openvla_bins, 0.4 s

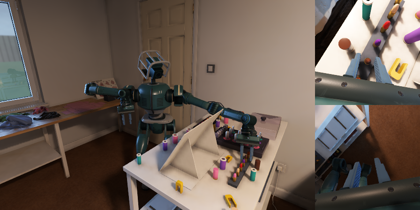R -212 125 1213, 9 99 10, -96 11 -27, 33. L 478 286 931, -16 97 -18, -91 -8 41, 33. Base. Camera 603, -3 -95 -30

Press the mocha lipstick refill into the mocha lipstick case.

128 128 128 128 128 128 77 128 128 128 128 128 128 15 128 128 128
